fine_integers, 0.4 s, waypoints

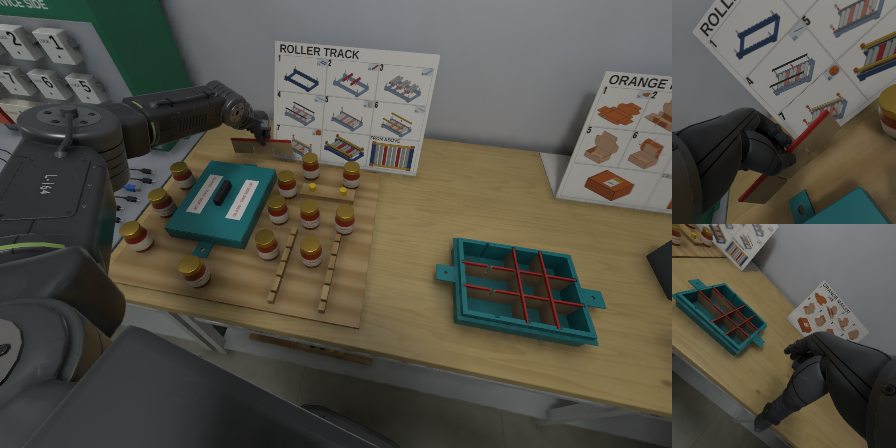R 356 -422 243, 0 0 -100, 97 25 0, 81, tips 13 -10 103, 18 89 104, 3 90 105, -11 90 102, -24 88 86. L 662 468 88, 7 1 -100, -98 -20 -7, 0, tips 13 -33 104, 20 -44 105, 5 -42 105, -8 -34 54, -18 -33 49. Base. Head 23 52. Camera 122 29 584, 56 24 -79, 39 -92 0
35621,-42197,24310,19169,24875,-1,8060,1254,-1036,10329,1774,8900,10427,332,8963,10528,-1054,8991,10218,-2367,8785,8576,66204,46816,8801,-23895,19507,-700,0,1282,-3303,10393,1969,-4374,10461,456,-4181,10501,-845,-3371,5416,-1816,-3276,4898,0,0,0,3990,9090

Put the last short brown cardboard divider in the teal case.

35616,-42201,24315,19166,24872,1,8060,1252,-1034,10330,1776,8898,10428,330,8961,10529,-1056,8989,10218,-2368,8783,8577,66160,46807,13143,-23905,19517,-696,0,2229,-7980,6373,1366,-1896,8823,207,-1601,8431,-844,-3369,5092,-1716,-3376,4698,-1,-1,1,3992,9090
